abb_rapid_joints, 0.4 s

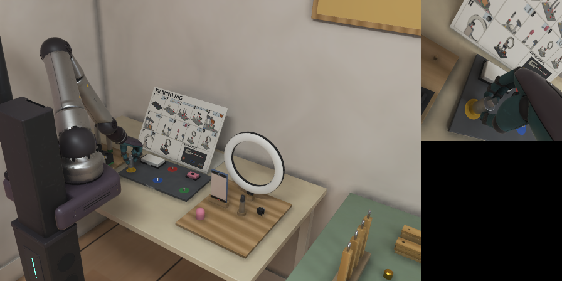R joints -60 52 -29 119 27 -12 24, 458 188 809, -1 -2 -100, 99 -11 -1, 19, tips 15 28 125, 24 64 126, 7 60 125, -10 41 66, -21 39 60. Torso joints 704. Base. Camera -679 -1016 1781, 72 50 -47, 58 -81 2
MoveAbsJ [-59.6,52.4,-29.5,118.9,26.9,-12.1,23.6], vmax, fine, tool0;
g_MoveTo 19.5;
Set_thumb [15.0,27.8,125.0];
Set_index [24.3,64.3,125.9];
Set_middle [6.7,60.1,125.1];
Set_ring [-9.6,40.7,66.5];
Set_little [-20.9,39.4,59.7];
Set_torso [703.7];
Set_base [0.0,0.0,0.0];

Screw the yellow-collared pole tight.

MoveAbsJ [-51.6,49.3,-22.5,120.5,17.5,-18.5,20.9], vmax, fine, tool0;
g_MoveTo 1.8;
Set_thumb [17.4,51.5,117.7];
Set_index [22.7,53.9,122.9];
Set_middle [5.4,52.6,121.1];
Set_ring [-9.5,40.6,62.7];
Set_little [-20.9,39.4,56.7];
